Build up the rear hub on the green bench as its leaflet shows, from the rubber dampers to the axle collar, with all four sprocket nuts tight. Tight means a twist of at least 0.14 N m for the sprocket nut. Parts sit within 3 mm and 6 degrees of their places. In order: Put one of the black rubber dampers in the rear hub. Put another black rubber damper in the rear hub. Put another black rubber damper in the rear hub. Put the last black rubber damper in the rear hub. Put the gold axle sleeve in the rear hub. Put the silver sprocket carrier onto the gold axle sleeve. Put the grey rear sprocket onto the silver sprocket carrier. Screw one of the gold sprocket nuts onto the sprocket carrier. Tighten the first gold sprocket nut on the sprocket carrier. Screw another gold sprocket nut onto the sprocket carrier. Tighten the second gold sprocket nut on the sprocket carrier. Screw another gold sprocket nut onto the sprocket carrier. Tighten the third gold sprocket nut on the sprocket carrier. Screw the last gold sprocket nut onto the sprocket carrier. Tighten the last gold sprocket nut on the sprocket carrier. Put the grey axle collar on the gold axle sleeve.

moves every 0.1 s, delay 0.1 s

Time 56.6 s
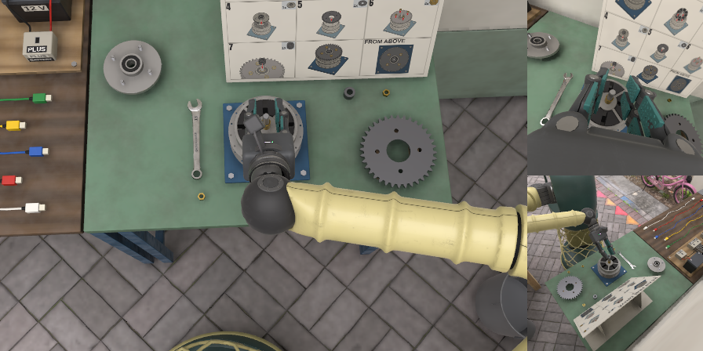C575 R499729339497559581600500504033e616679262

R472487523499494500500e481495516
R464501535499493500505e473503527
R459510542499491500500e468510532
R457513543499490500505e466512532
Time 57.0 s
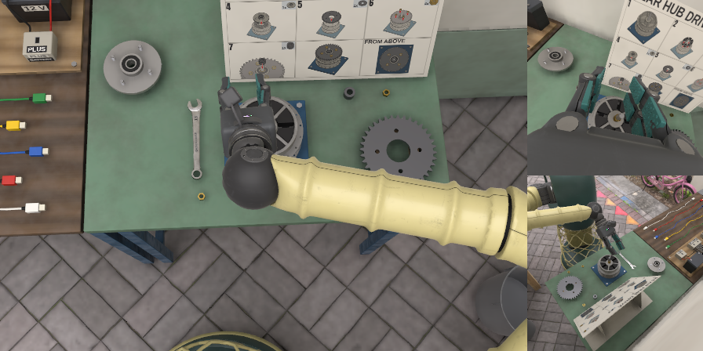C575 R486723351489561579599500514045e605678272

R457513543499491500500e466513531
R455513542499491500507e464514530
R453514536499491500500e463514528
R450514529499492500509e460513527
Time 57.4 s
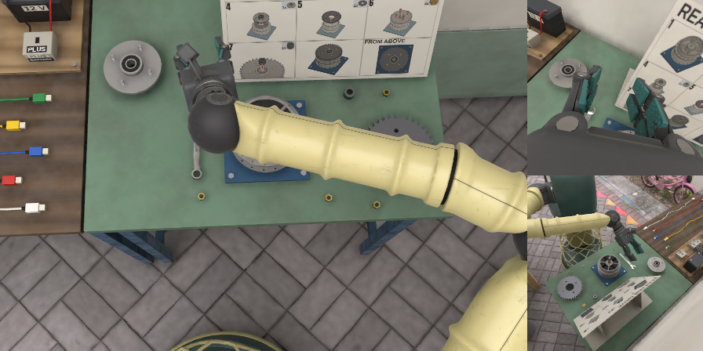C575 R469728367480563576597499525059e593681282

R446513520500493500500
R442513512500495500506
R447514507500496500500
R455516504500496501500
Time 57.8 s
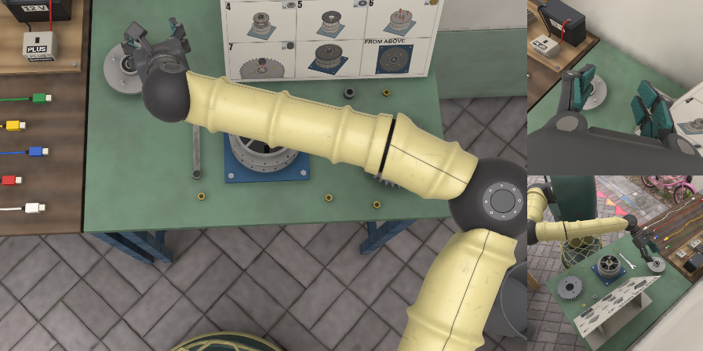C575 R442734377473564572593500536074e568686295

R471523502
R485531501
R494529501
R498520500500499500503
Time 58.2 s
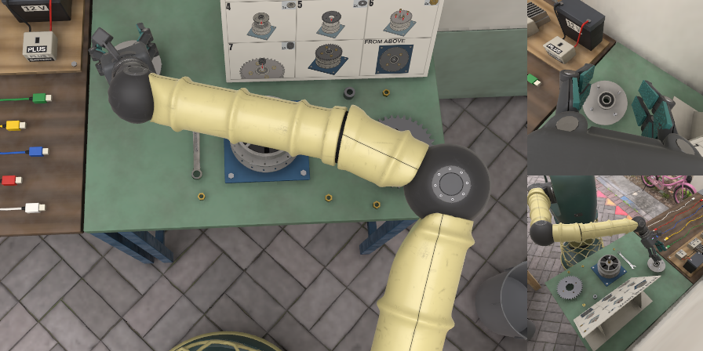C575 R432743378471564571593500538074e561691299

R500511499500499500503
hold
hold
hold
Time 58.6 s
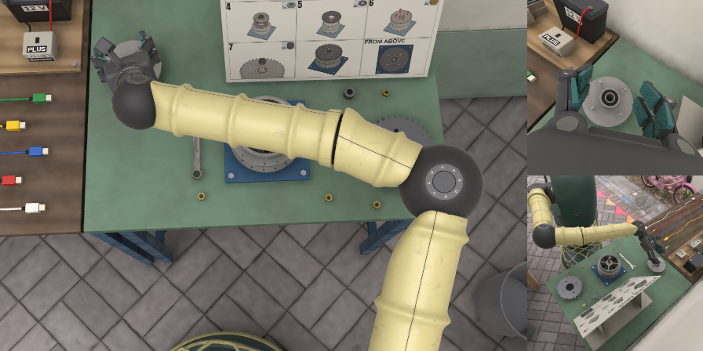C575 R431749378470564571592500539077e561694299

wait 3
R500506503500500500492
R499514505500501499483
R498520507
R498521506
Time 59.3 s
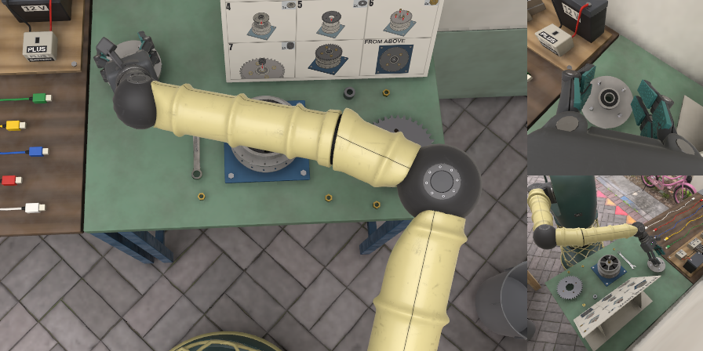C575 R431752380471564571592500538061e560696300

R499519503e498517504
R499514501e499514503
R499508500e500506501
R500502500e501502500
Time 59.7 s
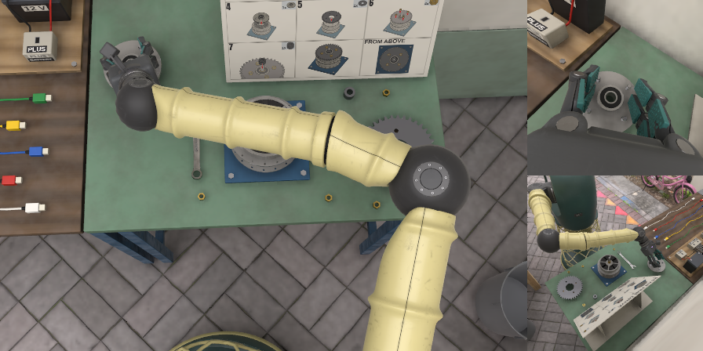C575 R430760381471565571592500538060e559702302

Re500500500
R500500500500500500460
R499500500500500500460
R499499500500500500460
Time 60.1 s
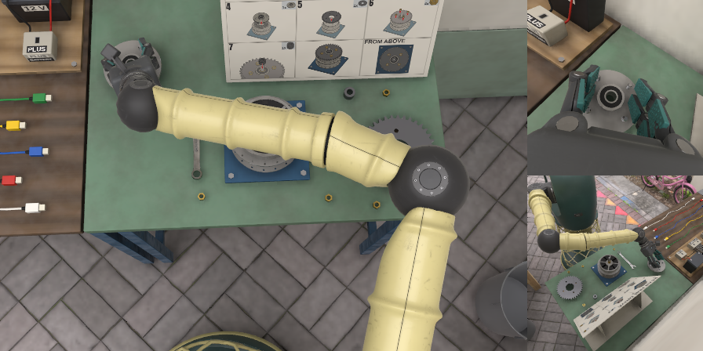C575 R430761381471564571592499538057e559702302

R500499500500500500460
R500499500500500500490
R500499499500500500490
R500499499501500500490
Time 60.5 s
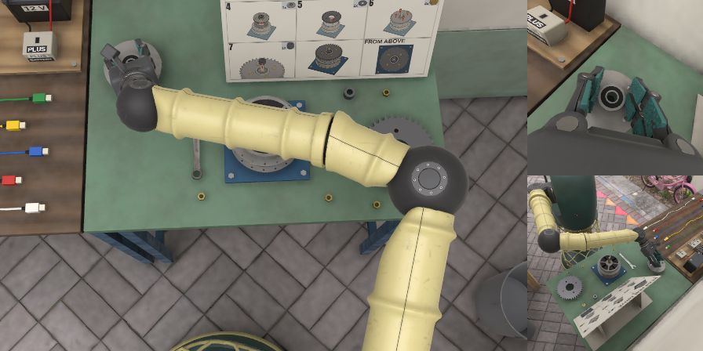C575 R430761381471564571592500538046e559702302

hold
hold
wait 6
R501493499
R503487498
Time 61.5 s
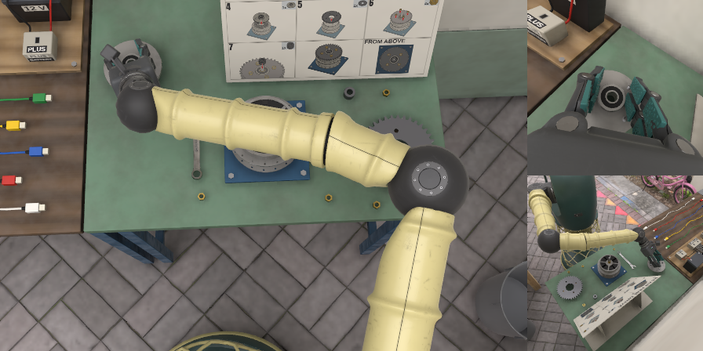C575 R430760381471564571592499538046e559702301

R509484494500501500500
R518482488500503500500
R529477483500504500500
R537472478500505500500
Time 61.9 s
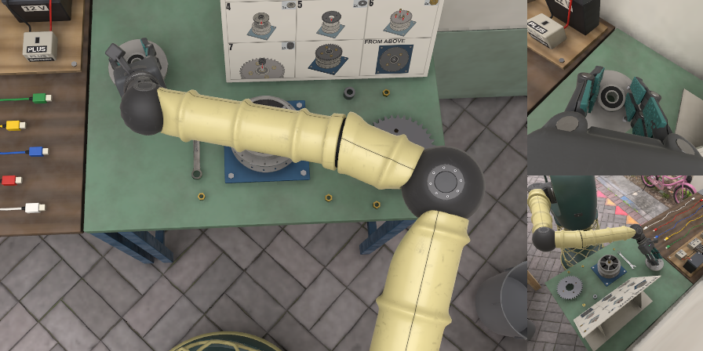C575 R436754378473564572593499536046e563698300

R542470475500506500500
R543469474500507500500
R543468474499507500500
R543468474499506500500
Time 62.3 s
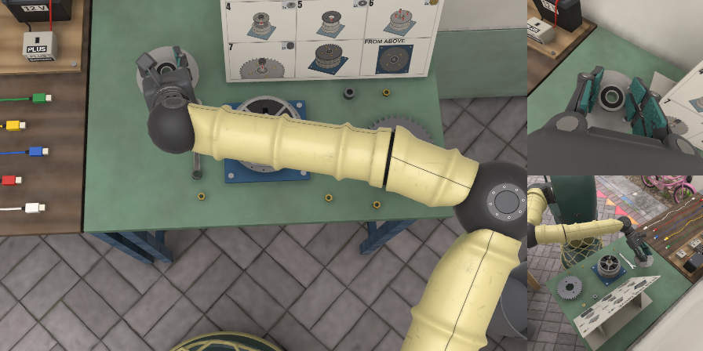C575 R454741367479564574596500527046e579689292

R543468474500506500500
R543469474500507499500e534482473
R543469474500507499500
R544469474500507500500
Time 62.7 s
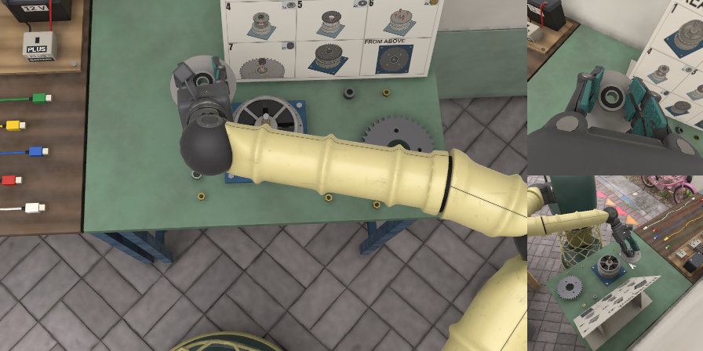C575 R473727355487564576598500518046e594679280

R543468474500507500500
R542469474499507500500
R535477478499506500500
R528487483500504499500
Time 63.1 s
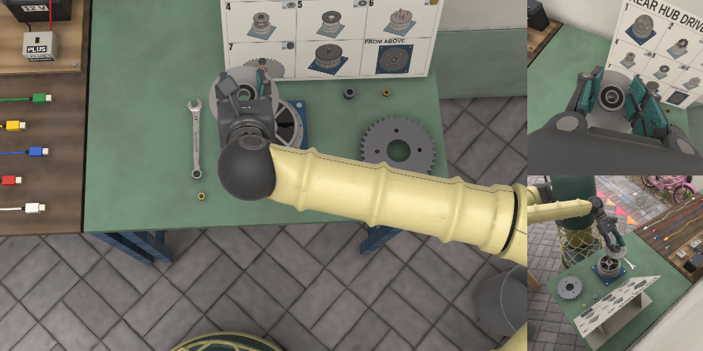C575 R494713343494564576600500507046e611671262

R518505490500503499500e513504489
R509520495e508513500
R503523499
R500517500
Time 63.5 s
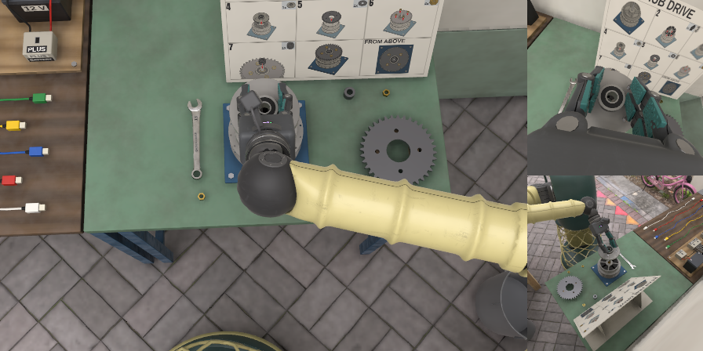C575 R499720340497564577600499504046e615674260

R499508499
hold
hold
hold
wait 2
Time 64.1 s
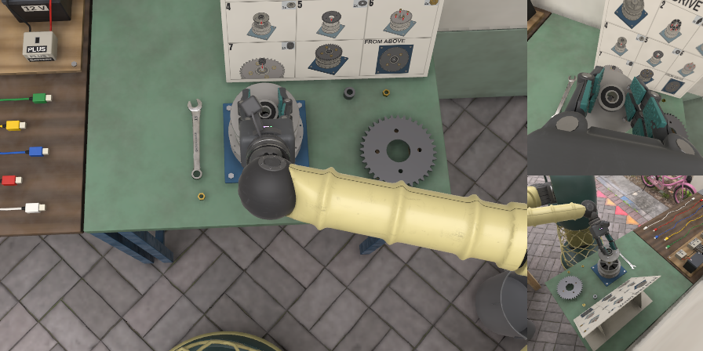C575 R499722340497564577600499504046e615675261

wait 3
R500505502
R501511506
R501513506
R501512504
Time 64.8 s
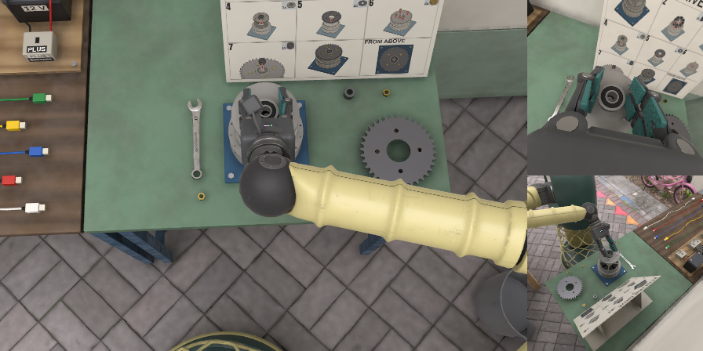C575 R499726342497564577600499504046e615677262

R500514502
R500515500
R500515500
R500514499
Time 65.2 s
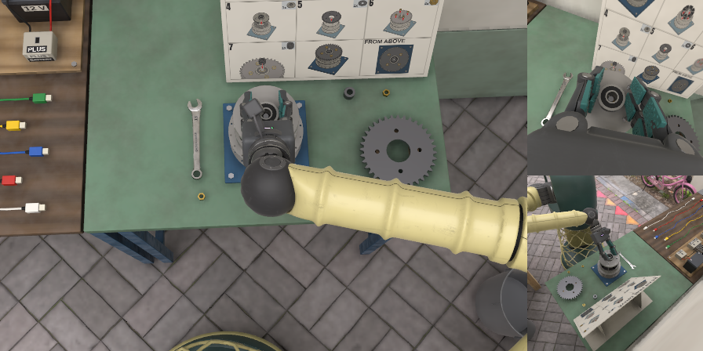C575 R500732343497564577600499504046e615680263

R499512499
R499509499
R500506500
R500504499
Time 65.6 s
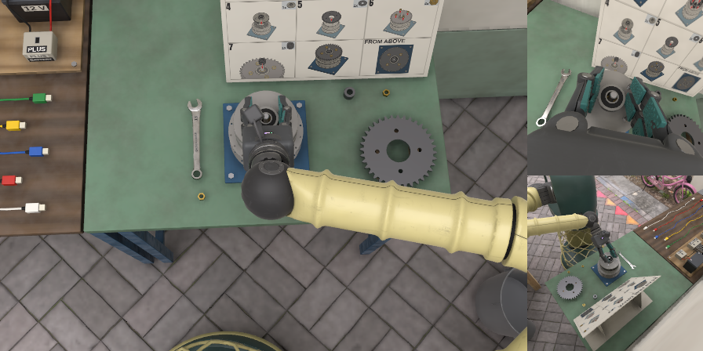C575 R500738343497564577600499504046e615683265

R500502499
hold
hold
R499503499
R499506500
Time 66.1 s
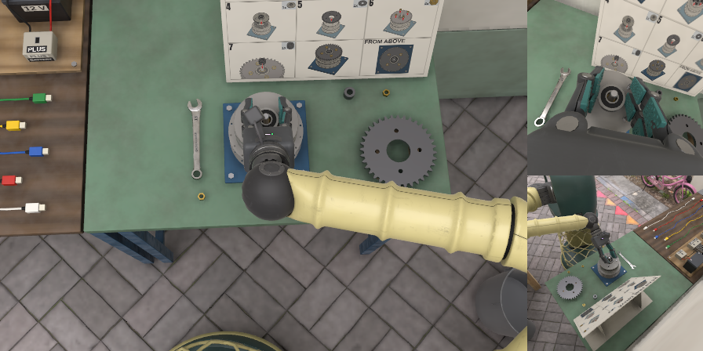C575 R500739343497564577600499504046e615684265

R499508500
R500507499
hold
hold
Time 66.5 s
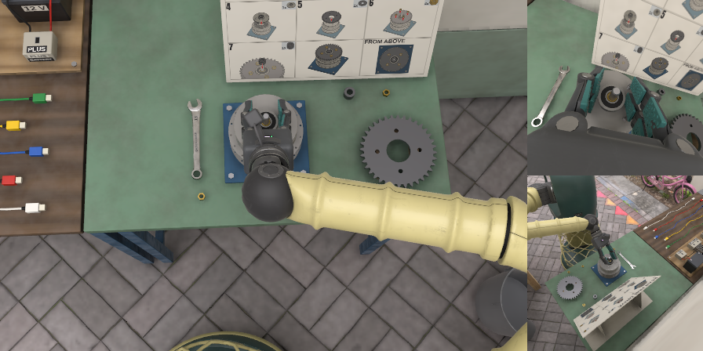C575 R499742343497564577600499504046e615686266

R500502500
hold
R500499500500500500500
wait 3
R499500500500500500512
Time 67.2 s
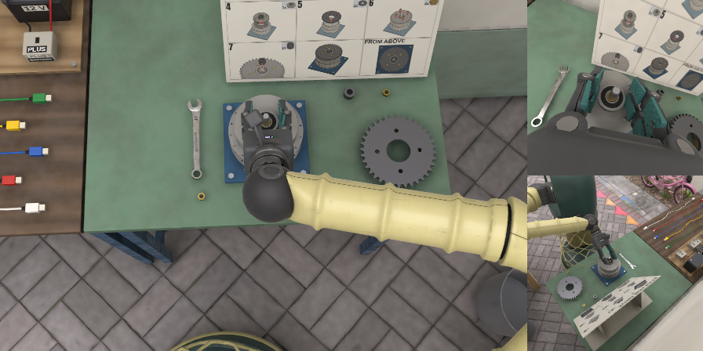C575 R500742343497564577600500504046e616685266

hold
hold
hold
hold
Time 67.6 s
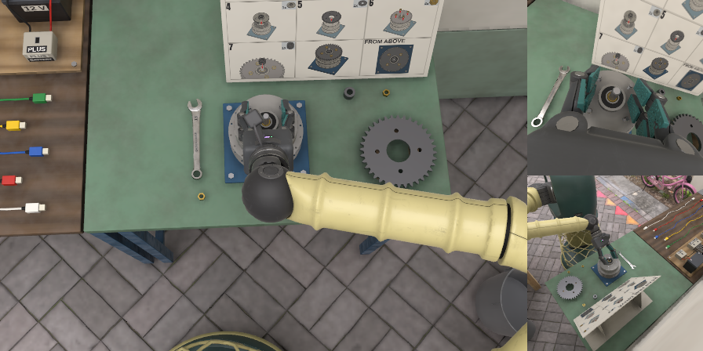C575 R499742343497564577600500504058e615685266

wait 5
R500495499
R500487498
R501474496499500500500
R504466495498499500503
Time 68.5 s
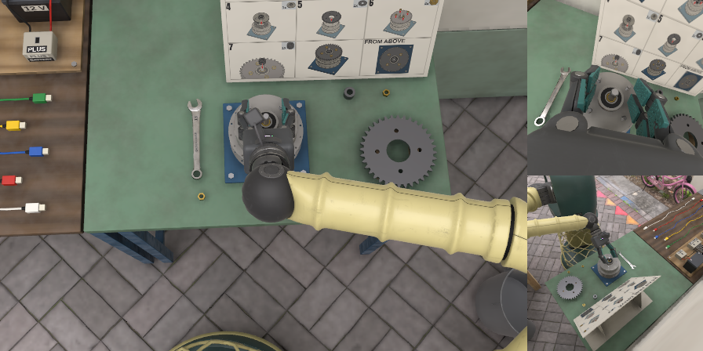C575 R500738342497564577600500505059e616684265

R514472497496496499500
R527486499493492497505
R542501502490487496500e534512465
R551512504487484495505
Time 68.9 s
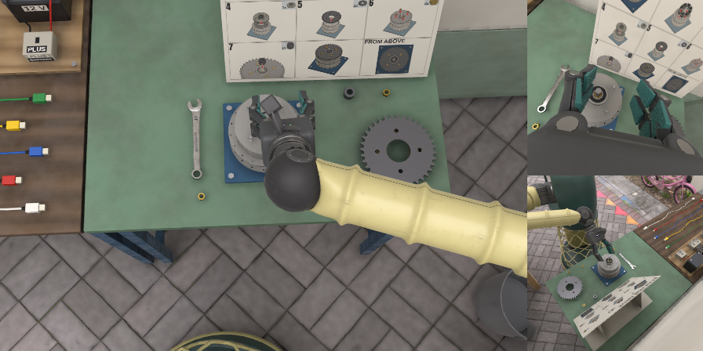C575 R508728341492570571599497514067e621678256

R556517505486483495500
R557518505486483495505e528520467
R557518504486482495500e522521474
R557518504485482494505e516518481
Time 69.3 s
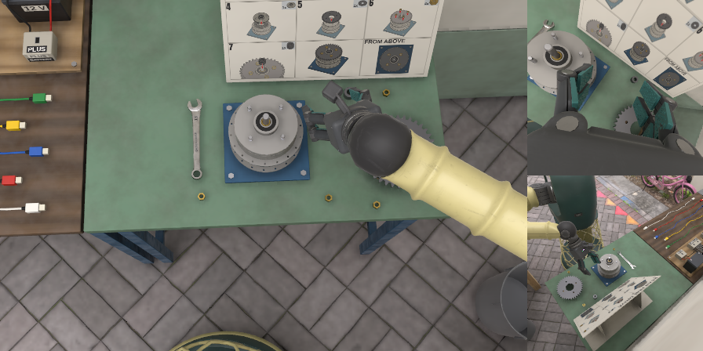C575 R536737343481586548590496543078e638689237

R556518505485483494500e510515489
R555517505485483494505e507513494
R552516504486483494500e504510498
R548516504488485494500e501508502
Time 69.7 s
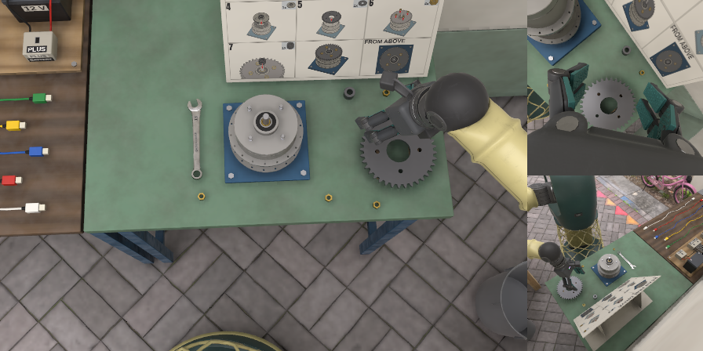C575 R558744345478594525577501563088e642694234

R535516503491489495500
R521516502494493497500
R509516501497497498500
R502516500
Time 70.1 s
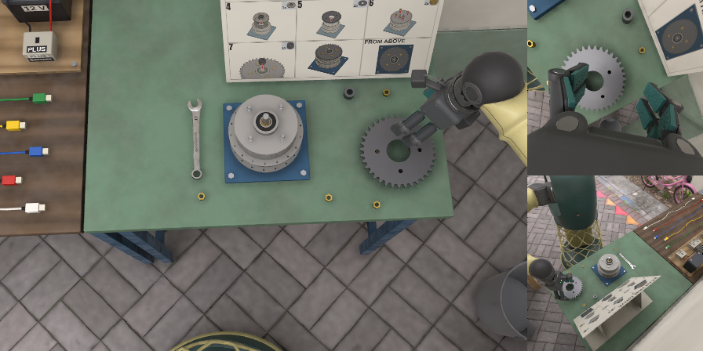C575 R572751346480597511567506574089e642697234

R500510500
hold
hold
hold
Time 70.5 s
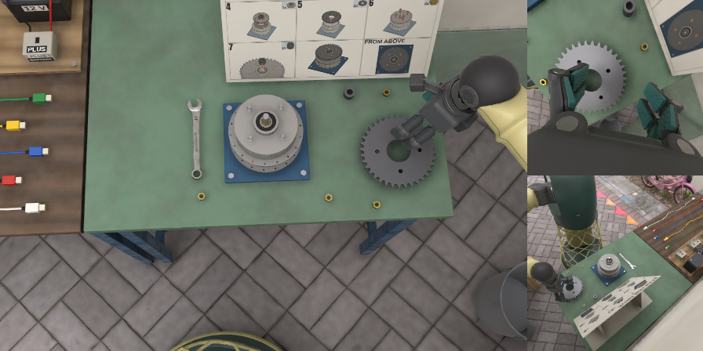C575 R572754346480598511567505574088e642699235

hold
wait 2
R498506501500500499488
R498514501500500499473
R498519501
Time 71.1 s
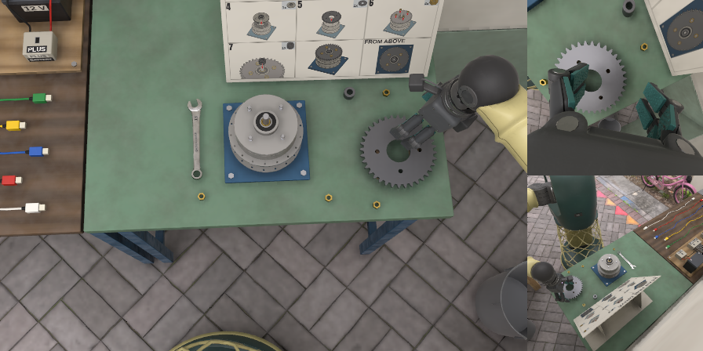C575 R572756346481598511567505574084e642700236

R499520500
R499518500
R499514500
R499507500
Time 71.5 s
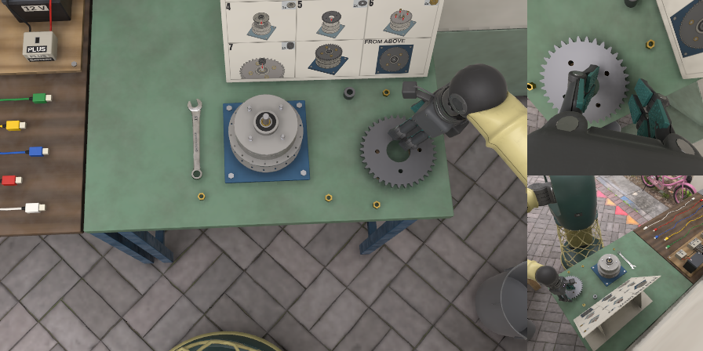C575 R572765347481598510567505574062e642702236

hold
R500500500500500500460
R500500500499500500460
R500500500500500500460
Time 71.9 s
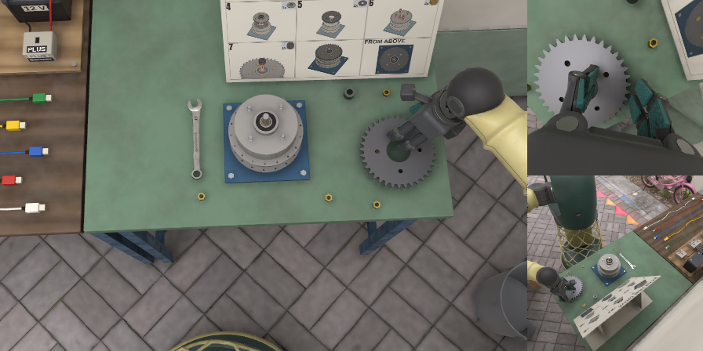C575 R572766346481598510567505574061e642703236

R500501500500500500460
R500501500500500500490
R499501500500500499490
R499501500500500500490
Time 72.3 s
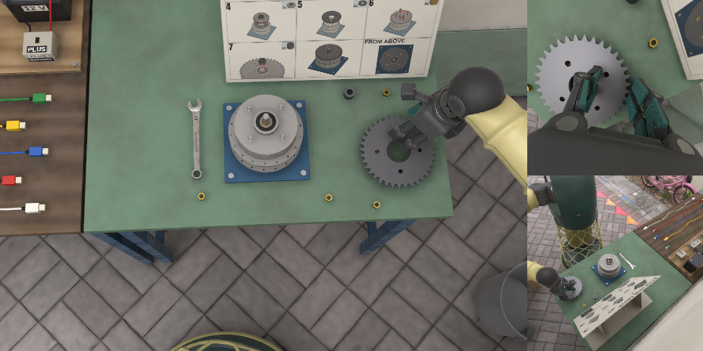C575 R572765346481598510567505574052e642702236

R500501500500500500500
R500501500
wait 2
R500494500
R500484500
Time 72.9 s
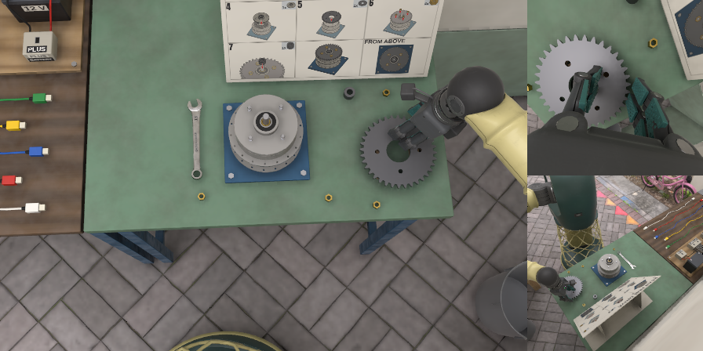C575 R572765346481598510567505574052e642702236

R499466500e498490500
R496451499e497485500
R489446497499503500500
R480451494499507500500
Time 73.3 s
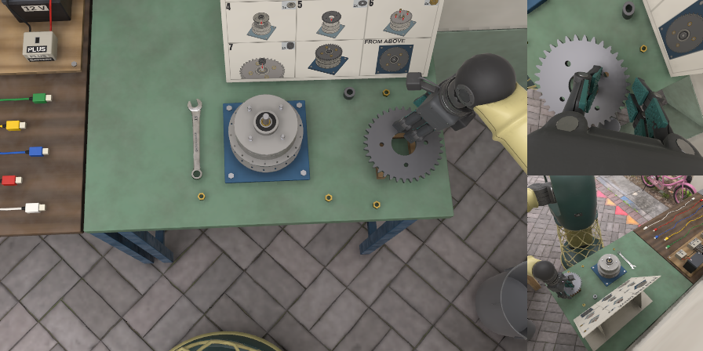C575 R570748346482598511569504573052e641695236

R465463490499511501500
R452474486499514501500
R446481484499516500500
R442482483499518501500e483479516
